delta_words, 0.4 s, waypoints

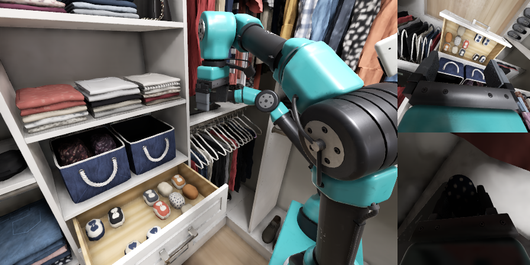R 35 316 1248, 8 44 89, 97 16 -16, 52. L 43 162 534, 0 100 0, -60 0 -80, 94. Camera 1572, 0 45 89, 100 0 0

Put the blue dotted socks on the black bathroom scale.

R left 62 down 1 near 16 ccw 13 tipright 4 close 4 L right 0
